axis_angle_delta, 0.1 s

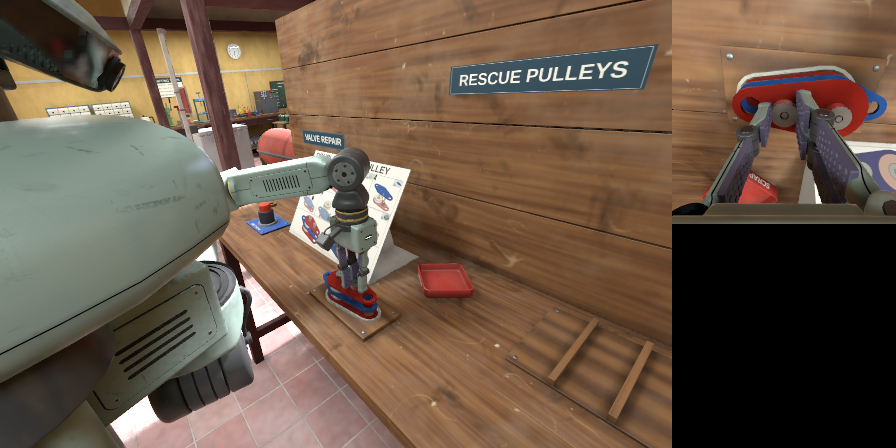R 558 -18 80, 0 0 -100, 23 97 0, 24. Base. Camera 124 -324 467, 71 57 -42, 59 -80 -8

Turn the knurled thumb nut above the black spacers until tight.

position: 0.1 0.1 0.0; rotation: 0.00 0.00 -1.00 28.0; gripper: 1.3
base: 0.0 0.0 0.0
